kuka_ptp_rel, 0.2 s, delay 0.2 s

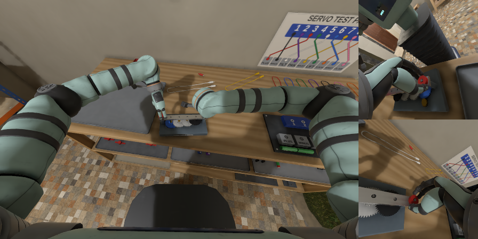R joints 80 46 -78 117 89 -124 160, 478 -116 101, 0 0 -100, 87 -50 0, 23, tips 12 21 104, 21 56 105, 5 57 105. L joints 80 38 -69 74 155 -114 -64, 469 92 102, 0 0 -100, 88 47 0, 23, tips 13 -21 105, 20 -56 106, 4 -56 105. Torso joints 235. Base. Head 1 48. Camera 142 1 548, 56 1 -83, 1 -100 0

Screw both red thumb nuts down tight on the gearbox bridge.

R: PTP_REL {A1 -3.32, A2 6.43, A3 2.69, A4 0.30, A5 -6.07, A6 24.20, A7 -34.42}
R: GRIP(33.0)
R: SET_index({index_x -1.1, index_y 1.1, index_z 0.1})
L: PTP_REL {A1 -2.36, A2 7.09, A3 -0.78, A4 10.73, A5 -13.30, A6 20.84, A7 15.31}
L: GRIP(34.0)
L: SET_index({index_x 0.0, index_y 1.2, index_z 0.0})
L: SET_middle({middle_x 1.2, middle_y 0.0, middle_z 0.1})
